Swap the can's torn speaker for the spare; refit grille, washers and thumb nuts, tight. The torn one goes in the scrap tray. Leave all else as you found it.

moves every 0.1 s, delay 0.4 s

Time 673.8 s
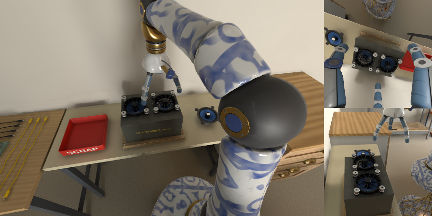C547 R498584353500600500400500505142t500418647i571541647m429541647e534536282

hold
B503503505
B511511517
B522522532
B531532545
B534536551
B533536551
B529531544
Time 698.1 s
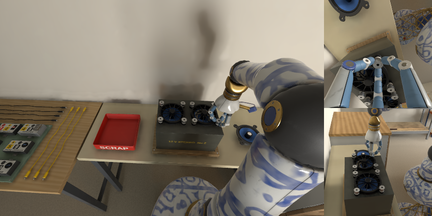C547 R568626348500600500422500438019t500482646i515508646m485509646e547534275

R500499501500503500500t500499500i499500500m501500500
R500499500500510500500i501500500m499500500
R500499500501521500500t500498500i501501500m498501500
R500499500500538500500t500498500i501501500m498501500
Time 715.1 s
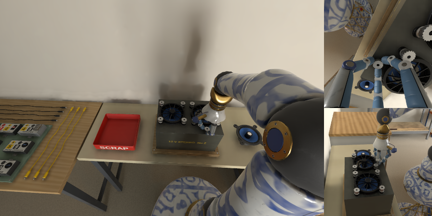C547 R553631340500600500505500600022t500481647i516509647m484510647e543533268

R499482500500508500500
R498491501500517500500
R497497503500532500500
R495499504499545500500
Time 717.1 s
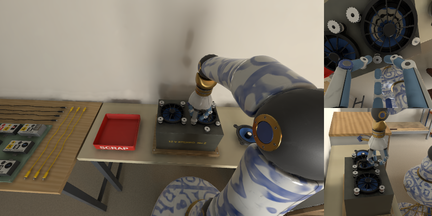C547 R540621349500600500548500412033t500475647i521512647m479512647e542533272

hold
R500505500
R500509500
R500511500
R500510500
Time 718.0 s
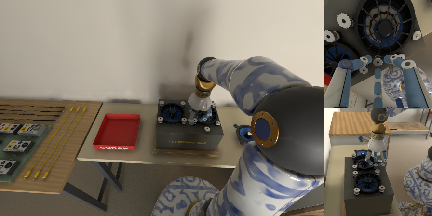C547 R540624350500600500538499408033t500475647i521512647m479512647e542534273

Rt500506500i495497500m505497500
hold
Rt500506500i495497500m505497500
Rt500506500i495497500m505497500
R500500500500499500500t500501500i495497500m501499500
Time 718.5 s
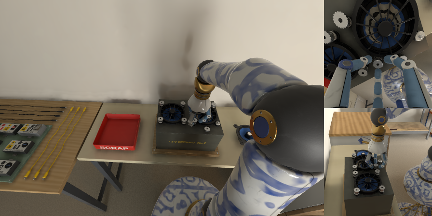C547 R540626350500600500538500408033t500475647i521512647m479512647e542534274

Rt500505498i494496497m506496497
R500501500500499500500t500513493i485491490m516491490
R499501500500497500500t500520489i477486484m524486484
R500500500500490500500t500521488i475485483m526486483
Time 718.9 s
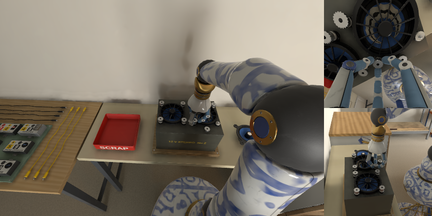C547 R540626350500600500538500408022t500481647i517510647m483510647e542534274

R500499500500481500500t500520489m525486484
R500499500500464500500
R500499500500448500500m524486484
R500499500500440500500
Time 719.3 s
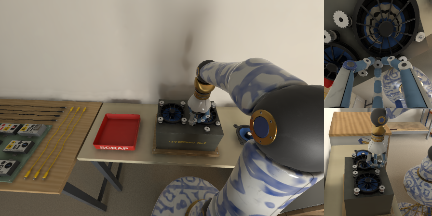C547 R540626350500600500540500409018t500483646i515509646m485509646e542534274

R500499500500439500500
R500499500500438500500
R500499500500438500500
R500500500500438501500
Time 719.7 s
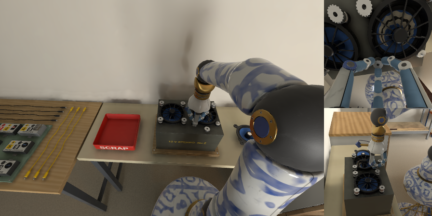C547 R540626350500600500579499439018t500483646i515509646m485509646e542534274

R500500500500438501500
R500499500500438500500
R500499500500438500500
R500500500500439500500
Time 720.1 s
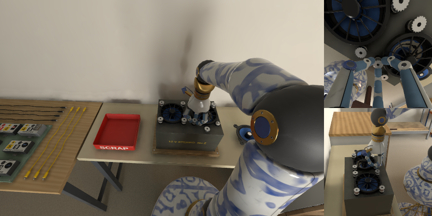C547 R540626350501600500597499523018t500483646i515509646m485509646e542534274

R500500500501439500500
R500499500501438500500
R500500500500438499500
R500500501500438499500
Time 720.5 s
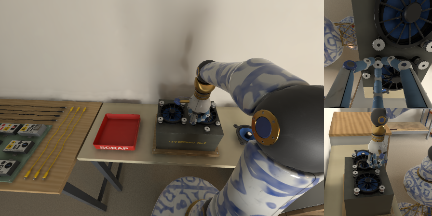C547 R540626350500600500542500591018t500483646i515509646m485509646e543534274

R500500500500439500500
R500500500500439500500
R500500500500438500500
R500500500500438500500
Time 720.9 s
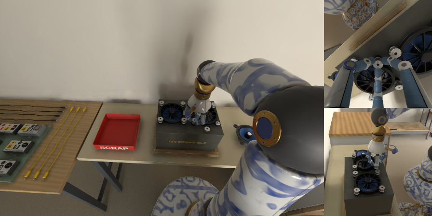C547 R540626350500600500455500589018t500483646i515509646m485509646e543534274

R500500500500438500500
R500500500501439499500
R500500500501440499500
R500500500500447500500
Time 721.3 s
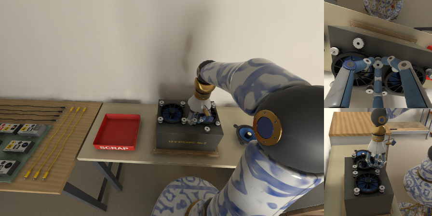C547 R540626350500600500402500521018t500483646i515509646m485509646e543534274

R500500500500457500500
R500500500500475500500
R500500500500491500500
hold
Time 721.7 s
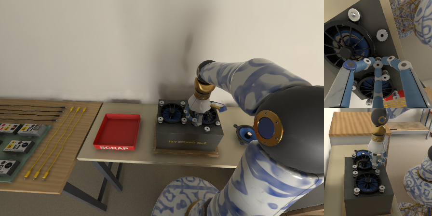C547 R540626350500600500416500446018t500483646i515509646m485509646e543534274

hold
R500499500t500515493i481489489m518489489
R500498500500501500500t500505498i493496497m507496497
R500498500500502500500t500499500i501500500m499500500
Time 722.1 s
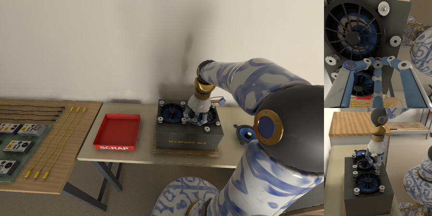C547 R540626350500600500454500411018t500483646i515509646m485509646e543534274

R500497500500503500500t500499500i501501500m499501500
R500498500500509500500t500499499i501501499m499501499
R500499500500519500500t500498499i501501499m498501499
R500499500500537500500t500497500i502502500m497501500
R500499500500552500500m498501500
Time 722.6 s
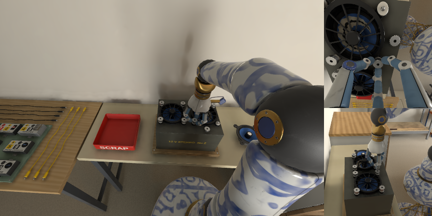C547 R540626350500600500452500412022t500481647i517509647m484510647e543534274

R500500500500559500500i502501500
R500500500500561500500t500499500
R500500500500562500500m499500500
R500500500500562501500t500499500
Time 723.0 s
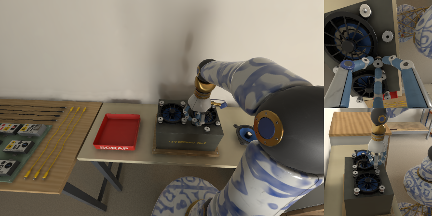C547 R540625350500600500422500438026t500479646i518511646m482511646e543534274

R500500500500561501500
R500500500499561500500
R500500500499562500500
R500500500500562500500
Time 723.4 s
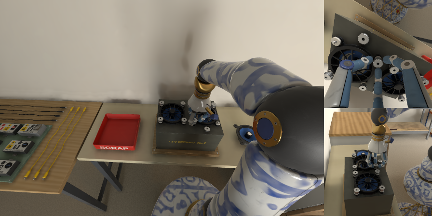C547 R540625350500600500401500510028t500478646i519511646m481512646e543534273

R500500500500562500500
R500499500500561500500
R501500500500561501500
R500500500500562501500
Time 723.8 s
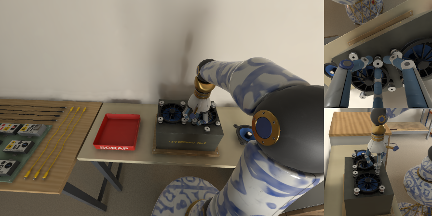C547 R540625350500600500456500590029t500477646i520511646m480511646e542534274

R500500500500562500500
R500500500500561500500
R500499499500561500500
R500499500500562500500
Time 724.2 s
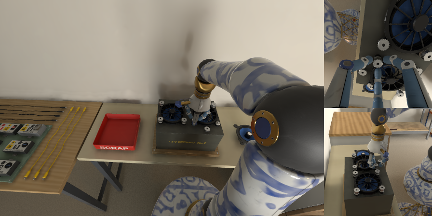C547 R540625350500600500542500591029t500477646i520511646m480511646e542534274

R500500500500562500500
R500500500500562500500
R500500500500562500500
R500500500500560500500
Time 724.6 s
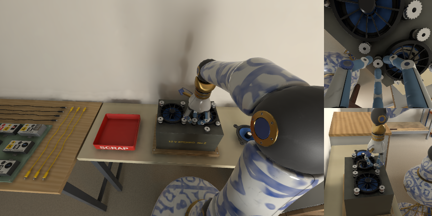C547 R540625350500600500597500523029t500477646i520511646m480511646e542534274

R500500500500553500500
R500499500500543500500
R500499500500525500500
R500500500
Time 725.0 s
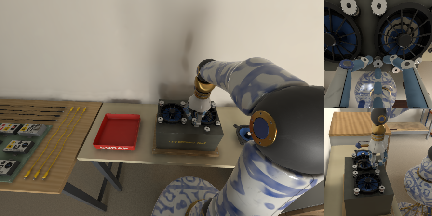C547 R540625350500600500579500438029t500477646i520511646m480511646e542534274

hold
hold
Rt500503500i498499500m501499500
R500501500t500505500i496498500m503498500
